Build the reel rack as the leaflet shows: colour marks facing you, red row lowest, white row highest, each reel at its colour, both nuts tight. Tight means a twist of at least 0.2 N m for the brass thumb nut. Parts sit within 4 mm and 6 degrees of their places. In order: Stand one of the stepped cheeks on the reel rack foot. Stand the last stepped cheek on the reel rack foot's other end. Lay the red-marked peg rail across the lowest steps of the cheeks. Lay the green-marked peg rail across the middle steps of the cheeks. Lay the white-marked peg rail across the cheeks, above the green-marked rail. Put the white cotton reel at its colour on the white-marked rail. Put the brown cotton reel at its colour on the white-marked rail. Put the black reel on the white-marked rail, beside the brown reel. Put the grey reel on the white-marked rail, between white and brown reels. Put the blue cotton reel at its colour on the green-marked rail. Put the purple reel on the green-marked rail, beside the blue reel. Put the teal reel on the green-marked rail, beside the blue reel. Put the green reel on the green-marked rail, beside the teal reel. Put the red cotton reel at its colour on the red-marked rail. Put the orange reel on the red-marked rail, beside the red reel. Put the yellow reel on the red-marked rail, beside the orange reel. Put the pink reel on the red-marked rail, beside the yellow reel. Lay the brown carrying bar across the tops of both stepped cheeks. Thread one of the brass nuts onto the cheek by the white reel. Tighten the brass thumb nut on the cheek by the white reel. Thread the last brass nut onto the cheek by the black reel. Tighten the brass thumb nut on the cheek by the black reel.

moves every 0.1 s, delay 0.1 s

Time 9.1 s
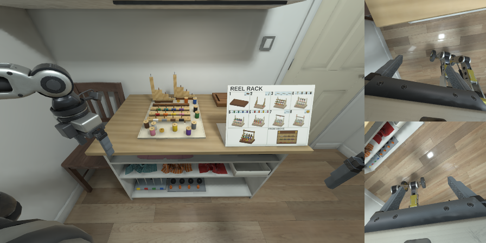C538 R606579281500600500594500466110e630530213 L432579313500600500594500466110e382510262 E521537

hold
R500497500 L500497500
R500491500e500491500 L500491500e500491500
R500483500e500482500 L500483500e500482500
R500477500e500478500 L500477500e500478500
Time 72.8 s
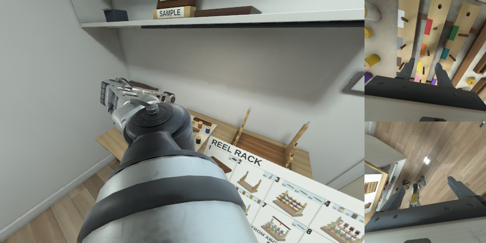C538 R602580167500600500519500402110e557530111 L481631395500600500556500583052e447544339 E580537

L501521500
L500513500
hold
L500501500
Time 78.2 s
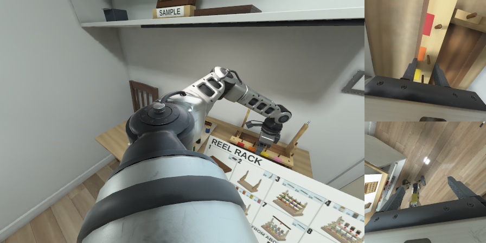C538 R602579167500600500519500402110e557530111 L596623350500600500556500583039e530538347 E580537

L504505499
L501507500
L500508500
L500510500
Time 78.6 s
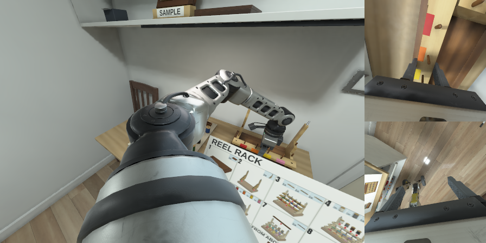C538 R602579167500600500519500402110e557530111 L598626349500600500556500583039e533539346 E580537

L500511500
L500511500
L500507500
hold
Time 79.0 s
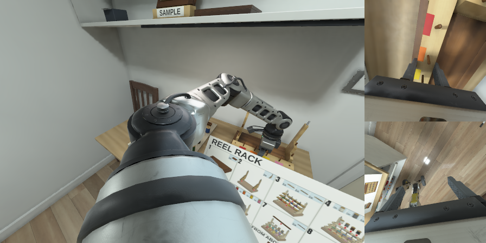C538 R602579167500600500519500402110e557530111 L598631349500600500556500583039e534542344 E580537

hold
hold
L500501500500500500513
hold
hold
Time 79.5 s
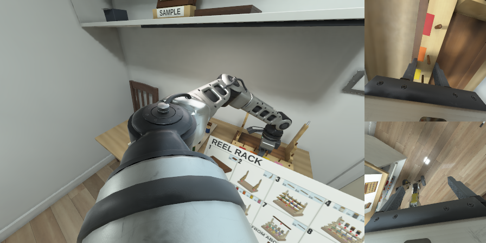C538 R602579167500600500519500402110e557530111 L599631349500600500556500583039e535542344 E580537

hold
L500493500
L500480500
L498466502
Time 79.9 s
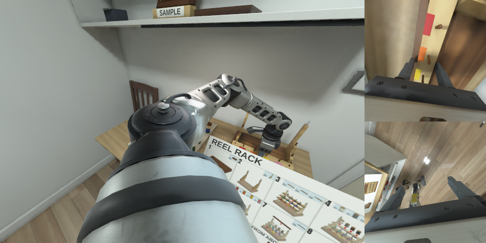C538 R602579167500600500519500402110e557530111 L598630349500600500556500583052e534542345 E580537

L493457504e485478511
L482463510499500500503e476480513
L469479518e466487516
L459493523
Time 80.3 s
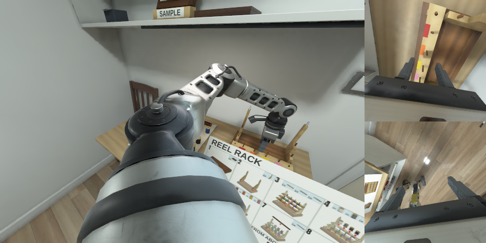C538 R602580167500600500519500402110e557530111 L595615351501600500556500583055e527534349 E580537

L456499525
L454503526
L453505526
L454504527
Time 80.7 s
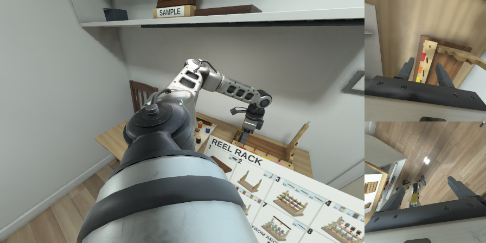C538 R602579167500600500519500402110e557530111 L576613361501600499556500583055e508533355 E580537

L454503527
L454504526
L454504526
L453504526501500501500
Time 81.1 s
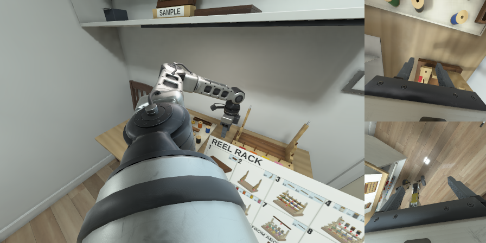C538 R602579167500600500519500402110e557530111 L555614373501600499556500583055e488536356 E580537

L453504527
L454504527
L454504527e471507491
L454504526e474508491
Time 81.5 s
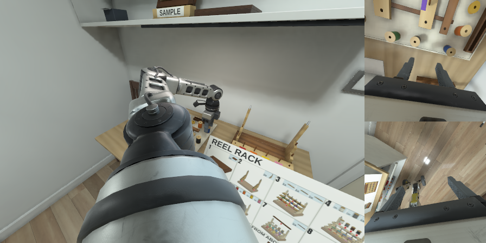C538 R602579167500600500519500402110e557530111 L534616384500600500556500583055e473539353 E580537

L454504526e476507490
L453504527
L454504527
L455504526
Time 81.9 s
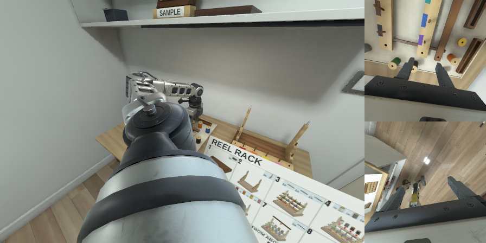C538 R602579167500600500519500402110e557530111 L514618395501600500556500583055e462542349 E580537

L456503525
L461504522
L469507518
L480509512
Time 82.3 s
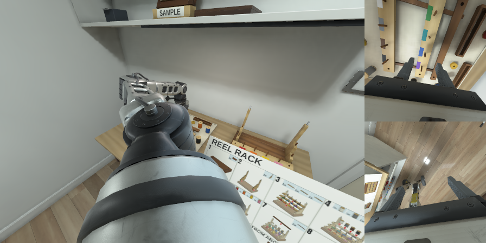C538 R602579167500600500519500402110e557530111 L495620406500600500556500583055e458543347 E580537

L492510505
L498508501
hold
hold
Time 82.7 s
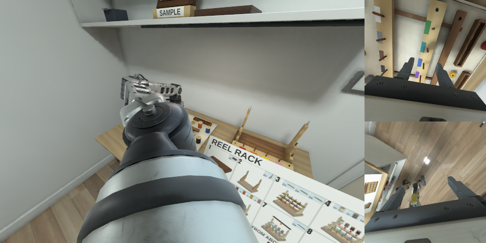C538 R602579167500600500519500402110e557530111 L489624409500600500556500583055e460544348 E580537

hold
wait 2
L501513500e504506501
L501526500
L502530501
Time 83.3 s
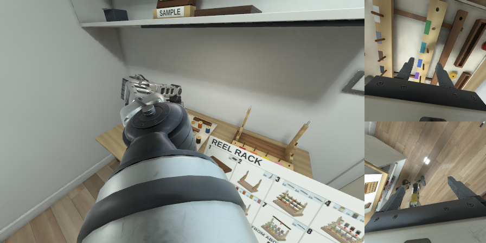C538 R602579167500600500519500402110e557530111 L489627409500600500556500583055e462546349 E580537

L501527501e512511503
L499518502e503525496
L499512501e497538489
L500509498e497530490
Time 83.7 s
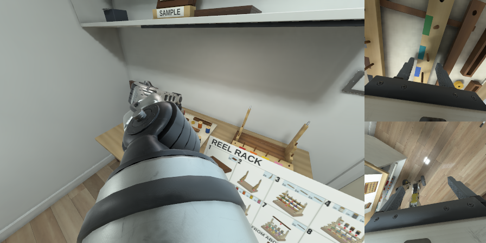C538 R602579167500600500519500402110e557530111 L489637409500600500556500583055e464551349 E580537

Le499512495
hold
L501499500500500500460
L500500500500500500460
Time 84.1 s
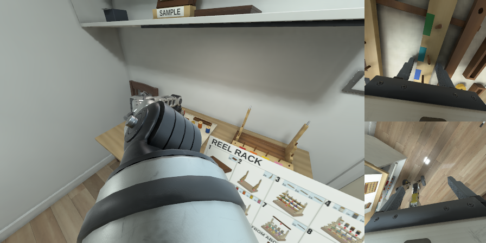C538 R602579167500600500519500402110e557530111 L490639409500600500556500583054e464559346 E580537

L500500500500500500460
hold
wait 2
L500485501
L502470500
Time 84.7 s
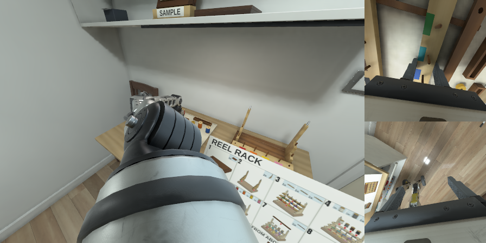C538 R602579167500600500519500402110e557530111 L490639409500600500556500583039e464559346 E580537

L510462495
L521461489
L534470483
L544482478
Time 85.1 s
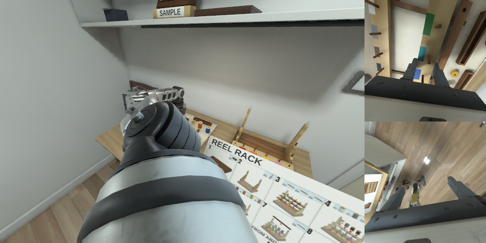C538 R602579167500600500519500402110e557530111 L494624407500600500556500583039e459553345 E580537

L548489476e510497506
L549492476e515497508
L550492476e519492510
L550491476e522481512
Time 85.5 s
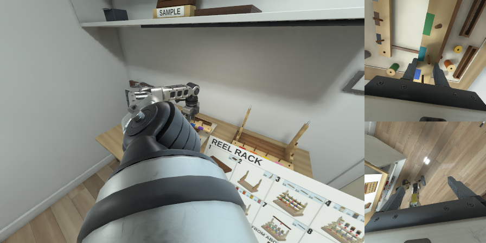C538 R602579167500600500519500402110e557530111 L515618397500600500556500583039e463551348 E580537

L549491476e528474514
L549492476e532473513
L550492475
L550493475
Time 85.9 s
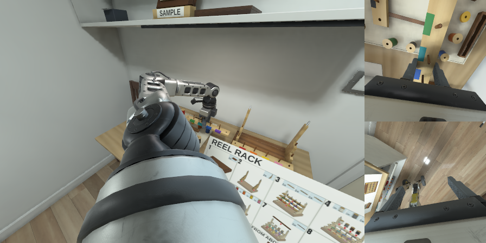C538 R602579167500600500519500402110e557530111 L539614385500600500556500583039e479539355 E580537

L549492476
Re500500499 L549492476e540491502
L549491476
L546494477
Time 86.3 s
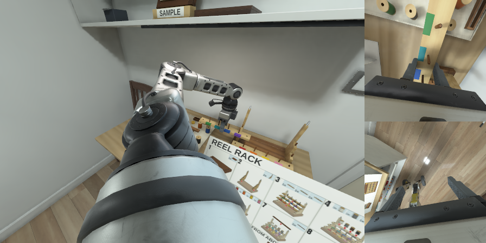C538 R602579167500600500519500402110e557530111 L559611376500600500556500583039e493535357 E580537

L538500482
L528507486
L515511493
L505510498
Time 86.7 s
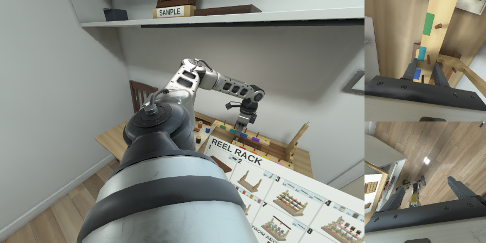C538 R602579167500600500519500402110e556530111 L575611368500600500556500583039e508533355 E580537

L500506500
hold
hold
hold
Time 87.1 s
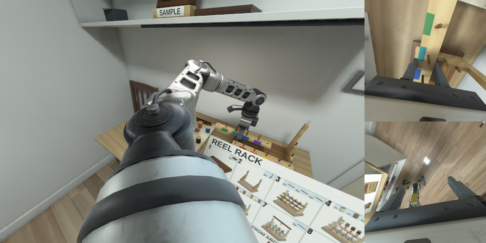C538 R602579167500600500519500402110e557530111 L577614368500600500556500583039e510534355 E580537

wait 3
L511500496
L524500492
L533501489
L536501488
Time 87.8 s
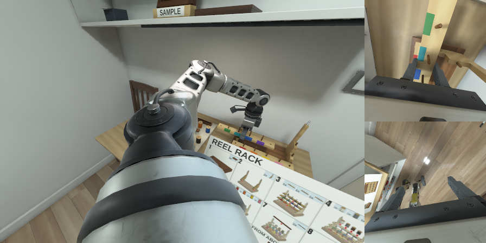C538 R602579167500600500519500402110e557530111 L582614366500600500556500583039e515534354 E580537

L537501487
L535501487
L529501490
L522500492500499499500
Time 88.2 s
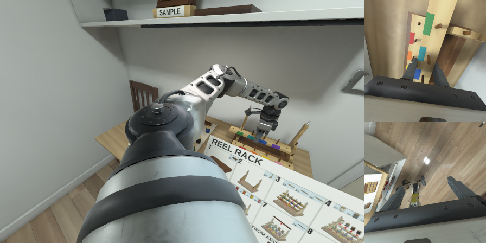C538 R602579167500600500519500402110e557530111 L597615361500600500556500583039e531536347 E580537

L515501495
L509503497
L504505499
L501507500
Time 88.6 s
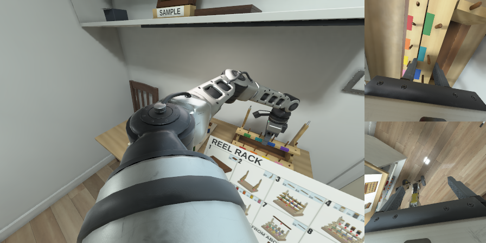C538 R602579167500600500519500402110e557530111 L605616359500600500555500583039e538538343 E580537

L500509501
L500510500e504502497
L500511500
L500510500
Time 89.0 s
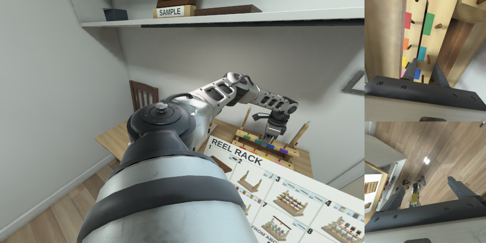C538 R602579167500600500519500402110e557530111 L605620359501600500555500583039e539540341 E580537

L499507500
hold
hold
L500501500500500500513
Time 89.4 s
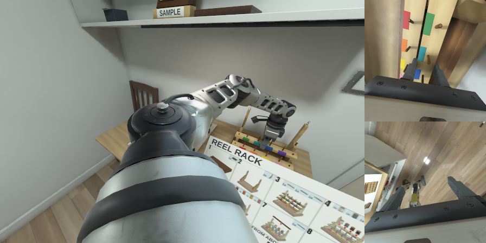C538 R602579167500600500519500402110e557530111 L605623359501600500555500583039e540541341 E580537

hold
hold
hold
L500497500
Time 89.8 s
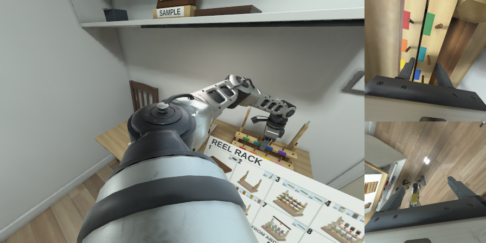C538 R602579167500600500519500402110e557530111 L605623359500600500556500583052e540542341 E580537

L500486500
L499472500
L494461501
L487459503500500500503
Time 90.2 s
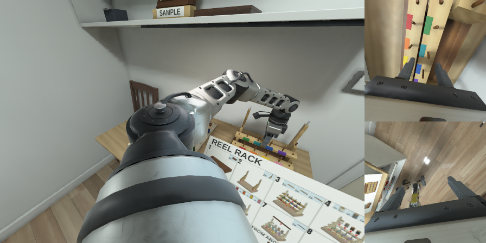C538 R602579167500600500519500402110e557530111 L604614359501600500556500583052e538538342 E580537

L472471506499500499500
L458488509e455488523
L450499510498500499500
L448503510498500499500
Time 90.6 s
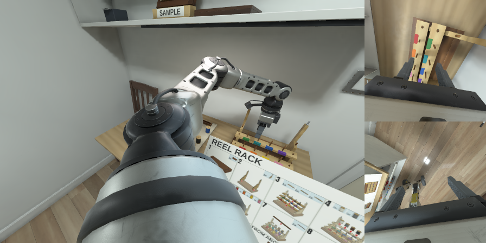C538 R602579167500600500519500402110e557530111 L591604361502600499556499583055e523530351 E580537

L447505510499500499500
L447506510499500499500
L447505511498500499500
L447505511498500499500
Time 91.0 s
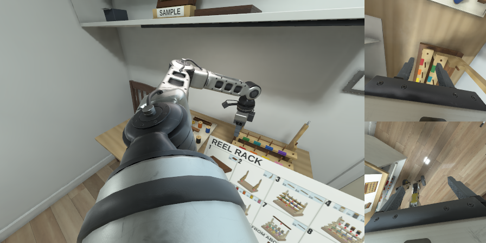C538 R602579167500600500519500402110e557530111 L564606366505600497555500583055e492535357 E580537

L448505510499500499500
L447505510499500499500
L447505511498500499500e449518485
L447505511498500499500e453517482
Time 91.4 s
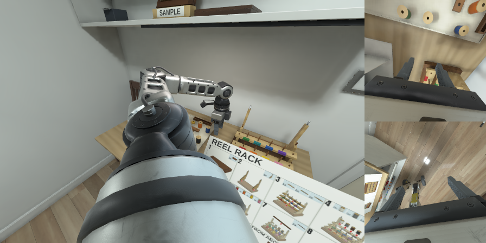C538 R602579167500600500519500402110e557530111 L544608370507600496555499583055e474539354 E580537

L448506510499501498500e456513479
L447506510499500499500e459510477
L448505510499500499500e462509475
L448505511499500499500e468506476
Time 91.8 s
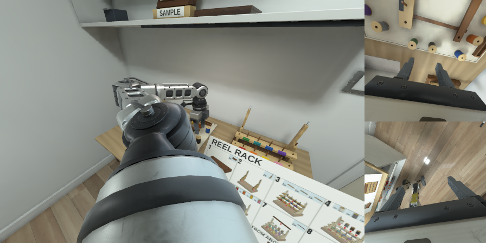C538 R602579167500600500519500402110e557530111 L521610374510599494556500583055e454546344 E580537

L447505511499500499500e470503475
L447504511499500499500e474502476
L447505510499500499500e478503477
L448505510499500499500e482504479
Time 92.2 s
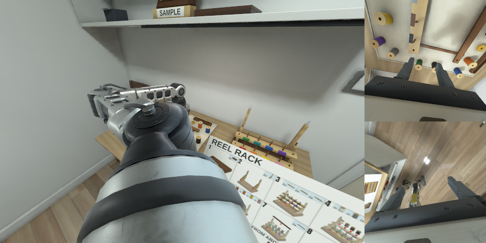C538 R602579167500600500519500402110e557530111 L497612378512599492556499583055e441548333 E580537

L449506511499500499500
L453509510499500499500
L466516507499500499500
L480522504
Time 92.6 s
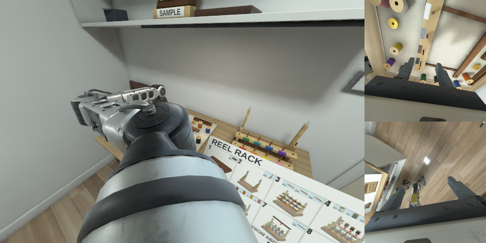C538 R602579167500600500519500402110e557530111 L475617382515598490556500583055e434550324 E580537

L492520502
L498514501
L500506500
hold
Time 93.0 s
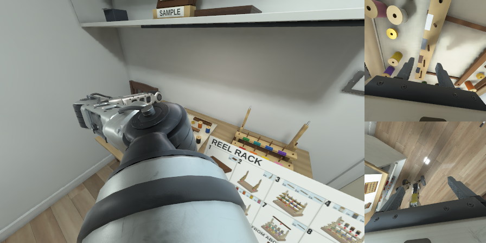C538 R602579167500600500519500402110e557530111 L472624383515598490556500583055e435552324 E580537

L500500500
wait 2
L500513500
L501526500
L501530501
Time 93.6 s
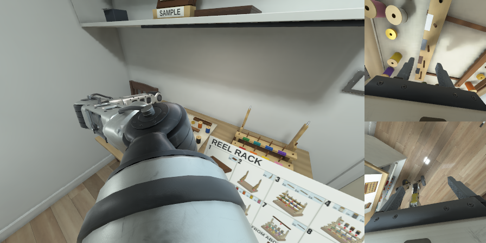C538 R602579167500600500519500402110e557530111 L472627383514598490556500583055e436554325 E580537

L500528501e507516502
L500521500
L500513500
L500506500
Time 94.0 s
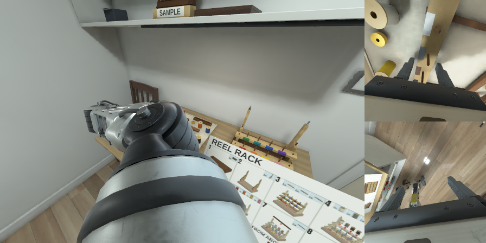C538 R602579167500600500519500402110e557530111 L473637383514598490556500583055e438558326 E580537

hold
hold
L500500500500500500460
L500500500500500500460
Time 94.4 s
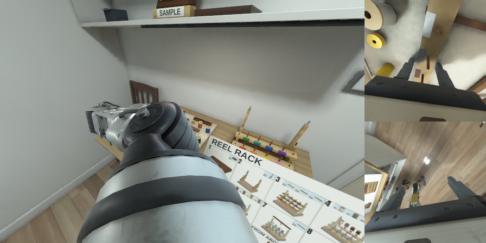C538 R602579167500600500519500402110e557530111 L473639383514598491556500583055e439559326 E580537

L500500500500500500460
L500500500500500500490
L500500500500500500490
L500500500500500500490
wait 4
L500487500
L502474500
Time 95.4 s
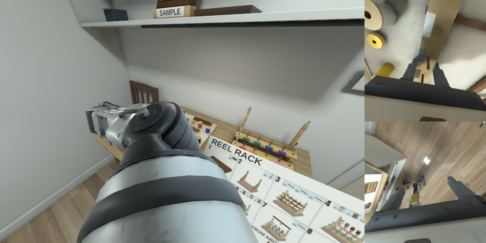C538 R602579167500600500519500402110e557530111 L473639383514598490556500583039e439559326 E580537

L512471499
L524474498
L536480498
L544485497
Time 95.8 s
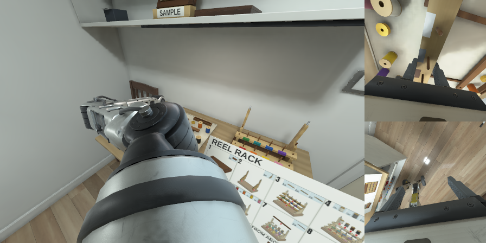C538 R602579167500600500519500402110e557530111 L478628382514599491556500583039e437554326 E580537

L548487497e516501517
L550487497
L551487496
L551487496
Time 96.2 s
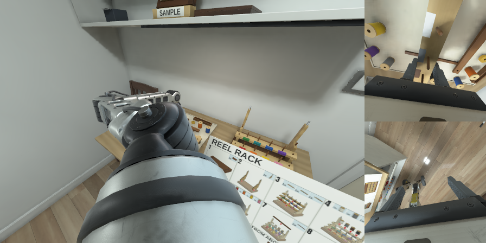C538 R602579167500600500519500402110e557530111 L498622382514599491556500583039e444553334 E580537

L551486497
L551486497e529495521
L551486496
L551486497
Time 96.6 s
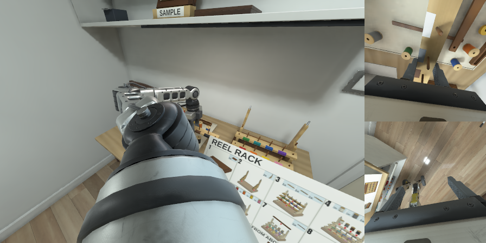C538 R602579167500600500519500402110e557530111 L521616380514599491556500583039e455550344 E580537

L551487497
L550486497
L550486497
L550487496
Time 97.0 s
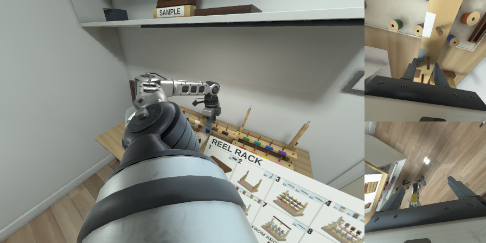C538 R602579167500600500519500402110e557530111 L543610379514599490556500583039e472543353 E580537

L551487496500500499500
L551487496
L549487497
L546488497
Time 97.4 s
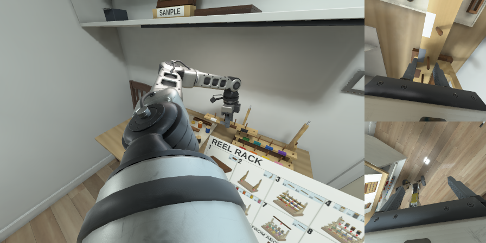C538 R602579167500600500519500402110e557530111 L568604378514598490556500583039e498532356 E580537

L538497497
L527506498
L514510500
L504509500
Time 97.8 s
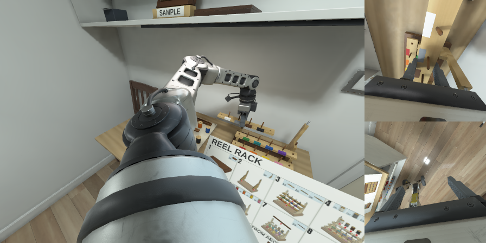C538 R602579167500600500519500402110e556530111 L582603377514598490556500583039e510531355 E580537

L500505500
hold
hold
hold
hold
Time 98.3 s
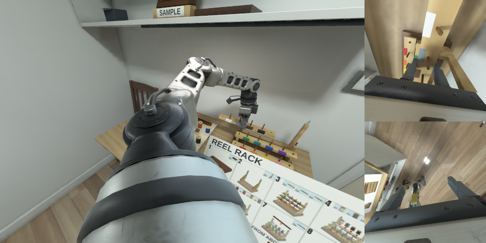C538 R602579167500600500519500402110e557530111 L583605377515598490556500583039e512531354 E580537

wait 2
L511500496
L523501492
L533501489
L536501488
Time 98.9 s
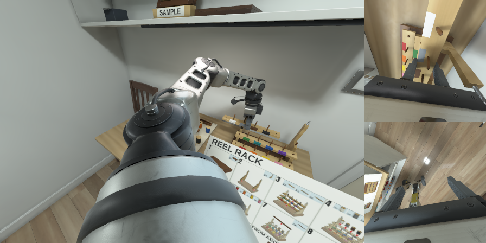C538 R602579167500600500519500402110e557530111 L590606375515598490556500583039e517532353 E580537

L537501487
L535501488
L529501489
L522501492
